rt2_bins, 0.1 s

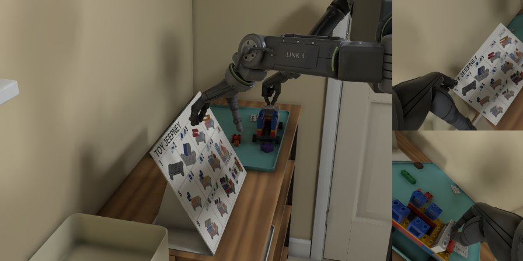R 307 -450 896, 1 0 -100, 98 -18 1, 0, tips 12 32 104, 14 46 105, 5 37 62, -9 33 55, -18 33 50. L 482 259 1119, 0 0 -100, -91 42 0, 81, tips 13 10 103, 18 -89 104, 3 -90 105, -11 -90 102, -24 -88 86. Base. Camera 465 1296 1570, 6 -91 -41, -100 -6 -1

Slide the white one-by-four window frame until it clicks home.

0 128 127 128 128 128 128 244 128 128 128 128 128 128 128 128 128 128 128 128 128 128 128 128 128 128 128 128 128 0 128 128 128 128 128 128 128 128 128 128 128 128 128 128 128 128 128 128
